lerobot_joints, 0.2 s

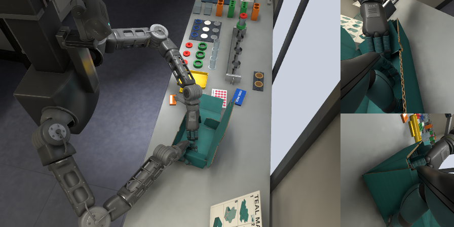R joints 45 47 -69 112 45 -42 -36, 525 -86 35, 58 -7 -81, 4 100 -5, 54, tips 15 13 125, 22 83 125, 5 82 126, -13 76 121. L joints 71 40 -94 94 95 -41 -42, 515 55 21, 9 -2 -100, -7 100 -3, 40, tips 15 -19 124, 22 -75 126, 4 -74 125, -12 -75 121. Torso joints 305. Base. Camera 530 -656 1178, -10 58 -81, 99 13 -2
{"right_j1.pos": 44.7, "right_j2.pos": 47.0, "right_j3.pos": -68.6, "right_j4.pos": 111.9, "right_j5.pos": 45.2, "right_j6.pos": -42.1, "right_j7.pos": -35.6, "right_grip.pos": 57, "right_thumb_x.pos": 15.2, "right_thumb_y.pos": 13.3, "right_thumb_z.pos": 124.6, "right_index_x.pos": 21.8, "right_index_y.pos": 83.2, "right_index_z.pos": 125.4, "right_middle_x.pos": 5.2, "right_middle_y.pos": 82.0, "right_middle_z.pos": 126.3, "right_ring_x.pos": -12.6, "right_ring_y.pos": 75.5, "right_ring_z.pos": 121.0, "left_j1.pos": 70.9, "left_j2.pos": 39.6, "left_j3.pos": -93.6, "left_j4.pos": 94.1, "left_j5.pos": 95.1, "left_j6.pos": -41.0, "left_j7.pos": -42.4, "left_grip.pos": 42, "left_thumb_x.pos": 15.0, "left_thumb_y.pos": -19.3, "left_thumb_z.pos": 124.1, "left_index_x.pos": 22.4, "left_index_y.pos": -75.2, "left_index_z.pos": 125.7, "left_middle_x.pos": 3.9, "left_middle_y.pos": -74.4, "left_middle_z.pos": 125.4, "left_ring_x.pos": -12.2, "left_ring_y.pos": -75.0, "left_ring_z.pos": 121.4, "t1.pos": 305.3, "forward.pos": 0.0, "left.pos": 0.0, "turn_left.pos": 0.0}

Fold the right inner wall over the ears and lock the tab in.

{"right_j1.pos": 42.8, "right_j2.pos": 45.7, "right_j3.pos": -67.1, "right_j4.pos": 113.4, "right_j5.pos": 38.8, "right_j6.pos": -45.4, "right_j7.pos": -28.7, "right_grip.pos": 41, "right_thumb_x.pos": 12.8, "right_thumb_y.pos": 20.2, "right_thumb_z.pos": 124.3, "right_index_x.pos": 21.3, "right_index_y.pos": 76.4, "right_index_z.pos": 125.4, "right_middle_x.pos": 3.6, "right_middle_y.pos": 76.7, "right_middle_z.pos": 125.4, "right_ring_x.pos": -12.6, "right_ring_y.pos": 75.3, "right_ring_z.pos": 121.0, "left_j1.pos": 70.8, "left_j2.pos": 39.3, "left_j3.pos": -94.4, "left_j4.pos": 93.8, "left_j5.pos": 94.2, "left_j6.pos": -41.3, "left_j7.pos": -42.0, "left_grip.pos": 43, "left_thumb_x.pos": 15.1, "left_thumb_y.pos": -19.0, "left_thumb_z.pos": 124.5, "left_index_x.pos": 23.9, "left_index_y.pos": -75.9, "left_index_z.pos": 126.4, "left_middle_x.pos": 3.9, "left_middle_y.pos": -74.3, "left_middle_z.pos": 125.4, "left_ring_x.pos": -12.3, "left_ring_y.pos": -74.6, "left_ring_z.pos": 121.4, "t1.pos": 305.0, "forward.pos": 0.1, "left.pos": 0.0, "turn_left.pos": 0.0}
